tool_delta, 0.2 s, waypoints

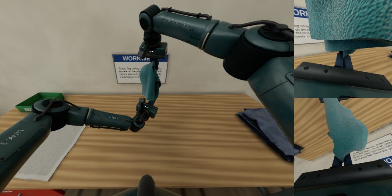R 42 161 504, 15 90 40, -94 0 34, 7. L 40 359 491, 42 0 91, 90 15 -42, 3. Base. Head 0 35. Camera 1430, 0 57 82, 100 0 0

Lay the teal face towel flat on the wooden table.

R502497504500500500498 L506482490501500517498 B500500500 E499501
